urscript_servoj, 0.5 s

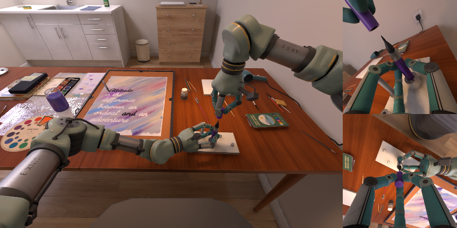R joints 97 34 -82 95 -128 128 110, 514 -172 960, 0 -1 -100, 6 100 -1, 14, tips 0 -16 146, 12 7 146, -13 8 146. L joints 73 16 -114 96 -58 -36 -120, 518 -168 839, 40 -92 -4, -92 -40 -1, 10, tips 0 20 146, 5 -8 143, -6 -8 142. Torso joints 267. Base. Head 0 42. Camera 110 0 1309, 74 0 -67, 0 -100 0
servoj([1.7010, 0.5932, -1.4255, 1.6582, -2.2417, 2.2289, 1.9233]) # right
rq_move(231) # right
set_thumb([0.000, -0.016, 0.146]) # right
set_index([0.012, 0.007, 0.146]) # right
set_middle([-0.013, 0.008, 0.146]) # right
servoj([1.2821, 0.2865, -1.9819, 1.6692, -1.0053, -0.6205, -2.1029]) # left
rq_move(237) # left
set_thumb([0.000, 0.020, 0.146]) # left
set_index([0.005, -0.008, 0.143]) # left
set_middle([-0.006, -0.008, 0.142]) # left
set_torso([0.267])
set_base([0.000, 0.000, 0.0000])
set_head([-0.0005, 0.7317])

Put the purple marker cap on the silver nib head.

servoj([1.6844, 0.5957, -1.4231, 1.6648, -2.2469, 2.2165, 1.9317]) # right
rq_move(255) # right
set_thumb([0.000, -0.002, 0.139]) # right
set_index([-0.004, -0.003, 0.136]) # right
set_middle([0.003, -0.005, 0.135]) # right
servoj([1.2820, 0.2864, -1.9828, 1.6687, -1.0055, -0.6201, -2.1033]) # left
rq_move(255) # left
set_thumb([0.001, -0.002, 0.135]) # left
set_index([-0.011, 0.007, 0.129]) # left
set_middle([0.007, 0.004, 0.131]) # left
set_base([0.000, 0.000, 0.0002])
